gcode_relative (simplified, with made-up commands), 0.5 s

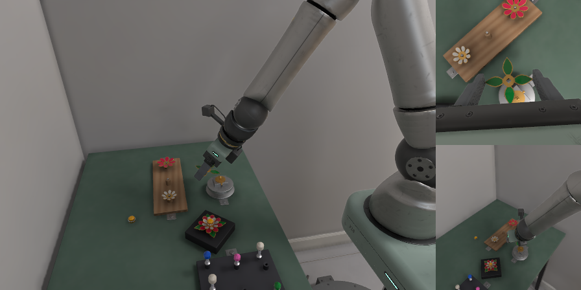R 449 -255 82, 41 -32 -86, -62 -78 0, 77. Camera 550 404 566, -17 -83 -53, -98 19 0

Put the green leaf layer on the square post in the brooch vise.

G91 G1 X-29.9 Y10.3 Z-10.9 A-0.1 B0.1 C-5.4 S71.1
